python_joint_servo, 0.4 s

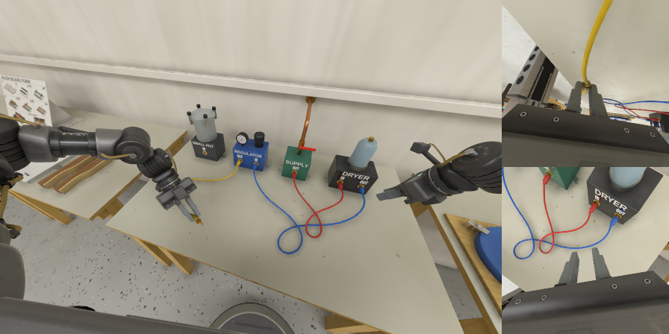R joints 120 68 -112 128 -65 1 -63, 473 -353 1031, 36 24 -90, 56 -83 0, 26. L joints 100 51 -118 113 -49 33 -149, 398 231 924, -35 -53 -77, 83 -56 0, 15. Torso joints 732. Base. Camera 132 9 1432, 71 8 -70, 11 -99 0
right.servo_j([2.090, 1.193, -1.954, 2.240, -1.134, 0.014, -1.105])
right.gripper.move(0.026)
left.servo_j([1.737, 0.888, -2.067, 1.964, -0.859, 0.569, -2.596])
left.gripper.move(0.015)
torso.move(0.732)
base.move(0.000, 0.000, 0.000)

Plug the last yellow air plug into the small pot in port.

right.servo_j([2.085, 1.193, -1.955, 2.240, -1.131, 0.009, -1.107])
left.servo_j([1.694, 1.031, -1.988, 1.859, -0.735, 0.445, -2.248])
left.gripper.move(0.000)
torso.move(0.734)
